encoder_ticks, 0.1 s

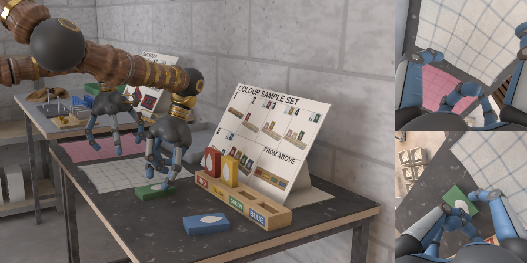R joints 46 56 -97 76 67 -97 24, 601 -290 47, -38 -8 -92, 90 19 -39, 0, tips 0 21 146, 37 0 179, 0 -23 108, -60 0 179. L joints -97 43 101 106 -41 -88 73, 531 4 74, 11 2 -99, -8 -100 -3, 94, tips 0 139 161, 67 0 179, 0 26 113, -67 0 179. Torso joints 511. Base. Camera 374 -1431 487, 28 92 -26, 96 -30 -1
2567,2680,940,2910,2808,949,2319,0,0,21,146,37,0,179,0,-23,108,-60,0,179,949,2532,3195,3253,1577,1044,2881,94,0,139,161,67,0,179,0,26,113,-67,0,179,511,0,0,2048

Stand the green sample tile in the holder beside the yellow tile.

2565,2678,940,2904,2805,953,2315,0,0,31,133,37,0,179,0,-25,111,-60,0,179,949,2532,3195,3253,1577,1044,2881,94,0,138,161,67,0,179,0,26,114,-67,0,179,511,0,0,2048
